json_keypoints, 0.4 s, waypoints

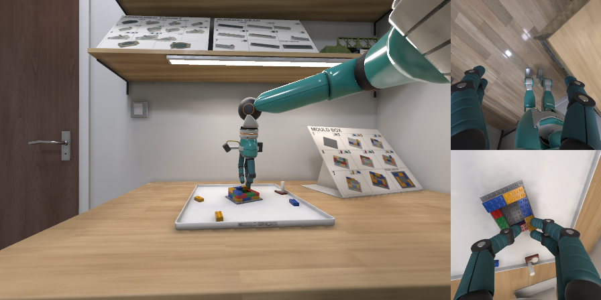R 460 -481 58, 15 -14 -98, 77 -60 21, 14, tips 0 -16 144, 12 15 146, -12 15 146. L 469 156 220, 0 0 -100, 0 -100 0, 126, tips 0 75 145, 12 -74 147, -12 -74 147. Base. Head -46 0. Camera 157 -64 162, 70 -72 0, -72 -70 0
{"right": {"points": [441.7, -463.7, 175.0, 447.1, -470.9, 54.2, 473.3, -491.1, 61.3], "thumb": [0.0, -16.1, 144.4], "index": [11.5, 15.2, 145.8], "middle": [-11.5, 14.5, 146.0]}, "left": {"points": [469.2, 156.0, 339.5, 469.3, 82.9, 219.6, 469.2, 229.0, 219.5], "thumb": [0.0, 75.1, 145.4], "index": [11.5, -74.1, 146.5], "middle": [-11.5, -74.1, 146.5]}, "base": [0.0, 0.0, 0.000], "head": [-0.800, -0.001]}

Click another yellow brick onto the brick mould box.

{"right": {"points": [447.9, -459.1, 149.7, 454.5, -475.4, 30.5, 470.1, -487.2, 34.7], "thumb": [0.0, -5.2, 140.5], "index": [11.5, 6.1, 143.0], "middle": [-11.5, 5.4, 143.1]}, "left": {"points": [470.0, 155.8, 339.1, 470.1, 82.6, 219.2, 469.9, 228.7, 219.1]}, "head": [-0.798, -0.001]}
